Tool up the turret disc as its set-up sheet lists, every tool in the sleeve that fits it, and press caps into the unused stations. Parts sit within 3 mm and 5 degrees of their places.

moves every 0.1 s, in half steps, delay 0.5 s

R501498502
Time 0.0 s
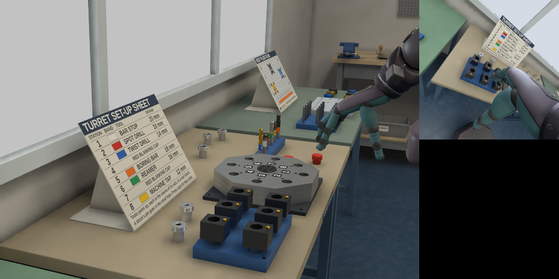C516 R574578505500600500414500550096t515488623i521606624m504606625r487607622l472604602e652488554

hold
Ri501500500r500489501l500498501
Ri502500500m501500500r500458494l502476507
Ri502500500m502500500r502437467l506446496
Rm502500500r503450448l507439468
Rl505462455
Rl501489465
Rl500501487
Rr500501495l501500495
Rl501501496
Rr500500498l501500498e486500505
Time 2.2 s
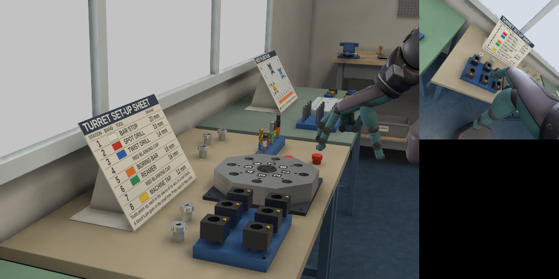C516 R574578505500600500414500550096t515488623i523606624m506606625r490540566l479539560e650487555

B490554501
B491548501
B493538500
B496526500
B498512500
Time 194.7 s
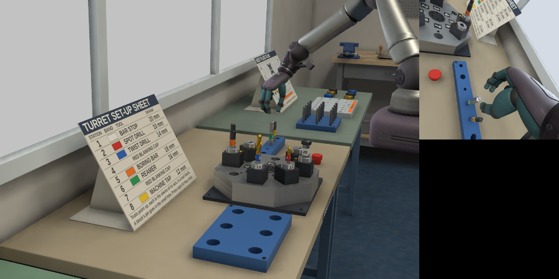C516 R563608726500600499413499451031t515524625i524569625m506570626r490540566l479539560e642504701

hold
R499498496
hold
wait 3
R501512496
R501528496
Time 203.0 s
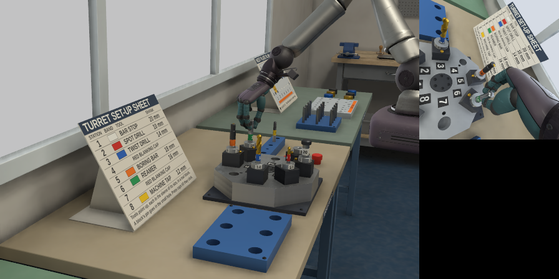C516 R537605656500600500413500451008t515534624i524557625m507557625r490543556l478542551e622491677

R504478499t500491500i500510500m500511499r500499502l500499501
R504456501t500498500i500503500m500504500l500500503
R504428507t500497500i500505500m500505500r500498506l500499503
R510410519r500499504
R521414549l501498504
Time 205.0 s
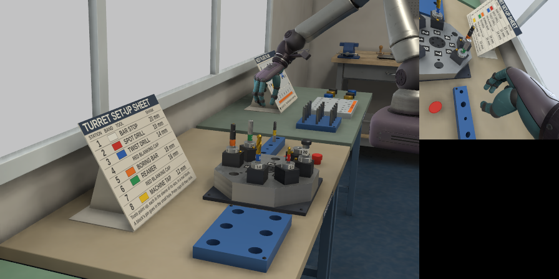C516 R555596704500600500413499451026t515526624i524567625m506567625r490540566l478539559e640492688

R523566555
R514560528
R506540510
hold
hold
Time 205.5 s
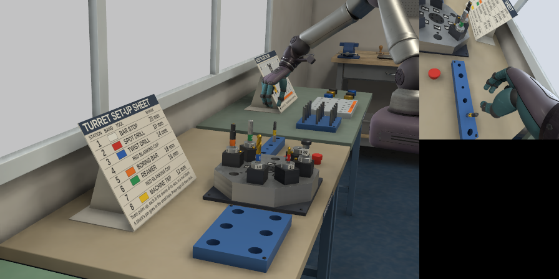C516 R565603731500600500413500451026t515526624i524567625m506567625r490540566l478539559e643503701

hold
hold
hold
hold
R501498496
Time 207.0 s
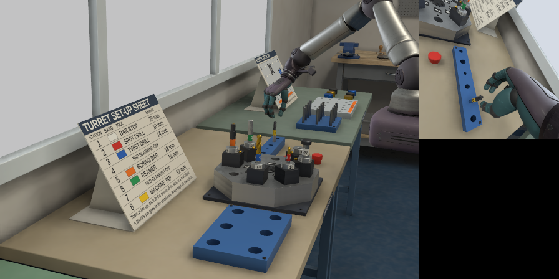C516 R567614738500600500413500451026t515526624i524567625m506567625r490540566l478539559e643511707

R501544496
R501534496t500505500i500496500m500495500
R501520496
R502510499t500505500i500496500m500495500
R502504499t500505500i500495500m500495500
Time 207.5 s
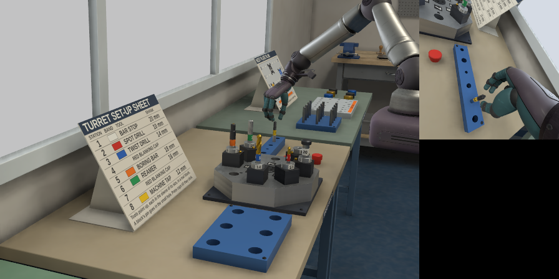C516 R567618738500600500413500451026t515526624i524567625m506567625r490540566l478539559e642513708

R502502499t500504500m500495500
R500502498t500505500i500495500m500495500
R500502498t500505500i500495500m500495500
Rt500505500i500495500m500494500
Rt500500499i500495500m500500499
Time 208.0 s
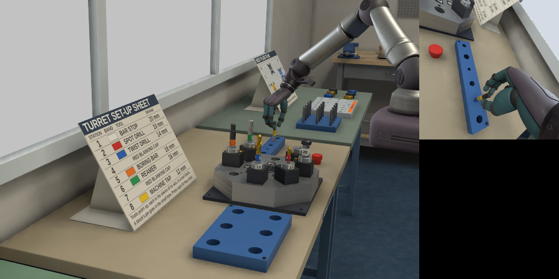C516 R567624738500600500413500451016t515532624i524563625m506562625r490540566l478539559e642517710

Rt500505498i499499499m500498498
Rt500510497i499498499m499496498r500500498l501500498
Rt500509498i499499499r500500497
Rt500506499m500496499r500500497l501500497
R500490498i499497499r500500497
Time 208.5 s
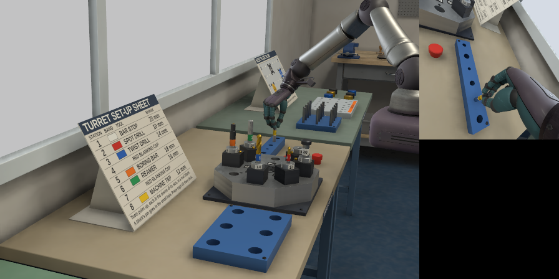C516 R567624738500600500413500451005t515536625i524556626m507556626r490540566l478539559e642517711

R500472498l500501498
R501446496r500501498
R502418492500498500500
R502402474r500501498l500501499e505436456
R505400448500494500500t501507498
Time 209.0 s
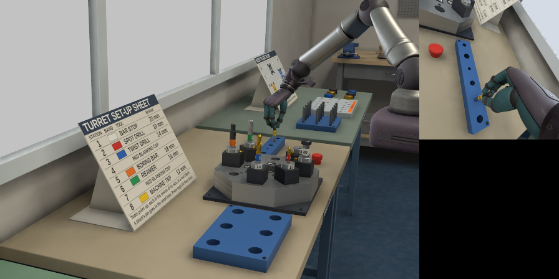C516 R567625738500600500413500451004t515537625i524556626m506556626r490540563l479539557e642517711

R507414415500492500500i499496499m499496498r500501498l500500498
R509436389500488500500l500500498
R512452371500486500500r500501498
R512464363500484500500t500507497i499496498m500496498
R513466359500484500500
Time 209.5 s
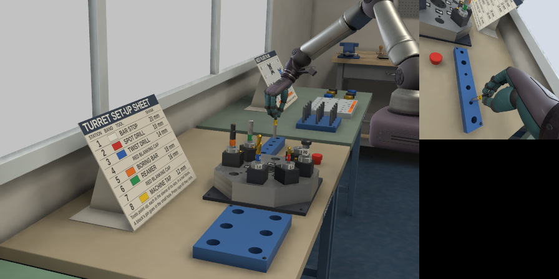C516 R568612736500600500413500450004t515537625i524556626m507556626r490541560l479541554e643511707

R513468359498486500500
R513468359499486498500
R513468359498486500500
R513468359500484500500
R513466359500486500500
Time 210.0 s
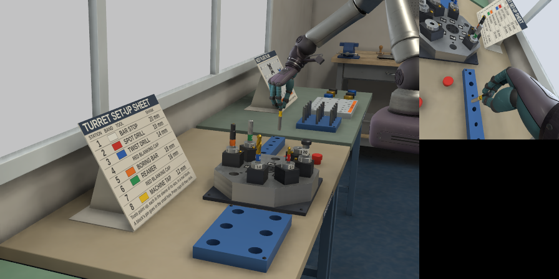C516 R569600714499600500418500443003t515538624i524556625m506556626r490542558l478541552e646496694

R513466359500486500500
R513468359498486500500
R512468361498484500500
R512468361498484500500
R513478367500486500500
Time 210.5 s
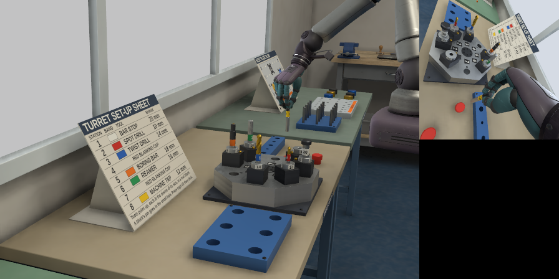C516 R571594686500600500424500435003t515537624i524556625m506556625r490542557l478541552e649485680

R512496379500488500500
R511516408500490500500
R506534444
R504536474
hold
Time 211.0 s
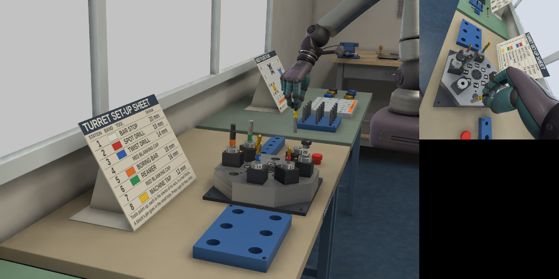C516 R573588658500600500431500427003t515537624i524556625m506556625r490542557l478541552e652478662

R502510499
hold
hold
hold
hold
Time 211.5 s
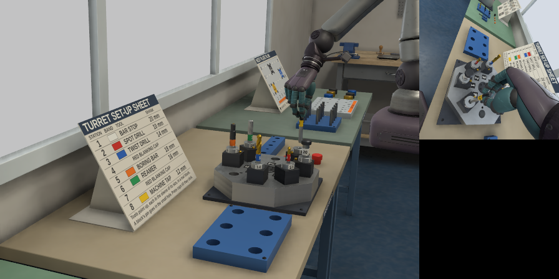C516 R574592643500600500435501424003t515537624i524556625m506556625r490542557l478541552e650476658

hold
R503500503
hold
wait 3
R500502500
R498506500
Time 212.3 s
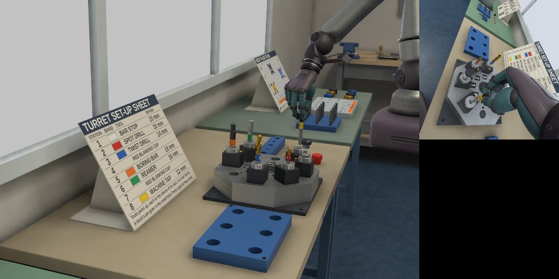C516 R574593643500600500435500424003t515537624i524556625m506556625r490542557l478541552e650477660

R498508500
R500510500
R502514500t499507499
R504520499
R504526499
R506530500
R506536501
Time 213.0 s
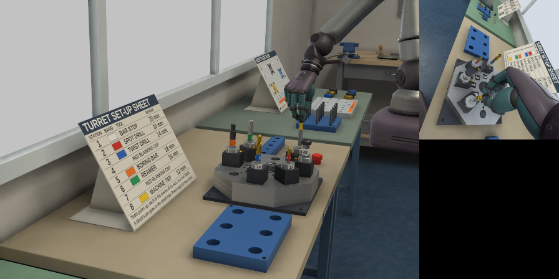C516 R574594643500600500435500424003t515537624i524556625m506556625r490542557l478541552e649477662

R506538501
R504540501t501508497m500499500
R502538499
R502534499
R502528499
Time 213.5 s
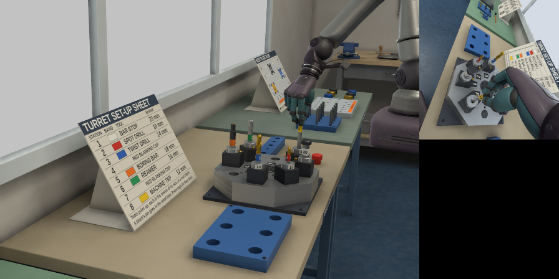C516 R574597643500600500435500424003t514537625i524555625m506554625r490542557l478541552e647479666

Rt503507498
hold
hold
hold
R502498500
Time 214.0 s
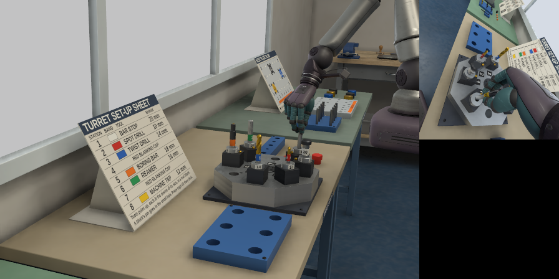C516 R575604643500600500435500424003t513537624i524556625m506554625r490542557l478541552e643483674

R502492500
R502486500
R502482499
hold
Ri499494498
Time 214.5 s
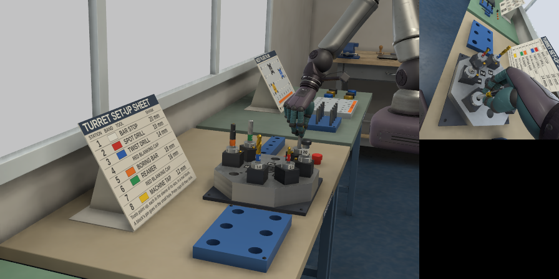C516 R575606643500600500435500424003t514537624i524556625m506554625r490542557l478541552e642484676

R502496500
hold
hold
hold
hold
